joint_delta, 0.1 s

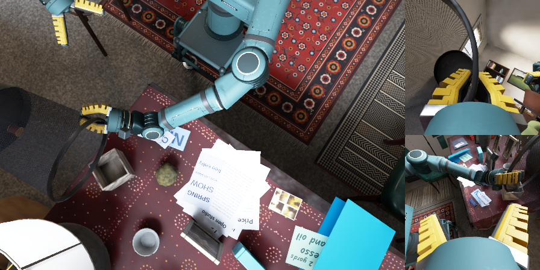R joints 2 30 -5 99 49 58 66, 586 -110 365, 14 82 -55, 98 -21 -6, 87. L joints 27 91 55 60 65 51 52, 770 -6 287, 47 -76 45, -87 -32 38, 0. Torso joints 109. Camera 744 382 1064, -15 -11 -98, -58 82 0

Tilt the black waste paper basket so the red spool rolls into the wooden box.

R500499500501500499500500 L500522514480503537500499
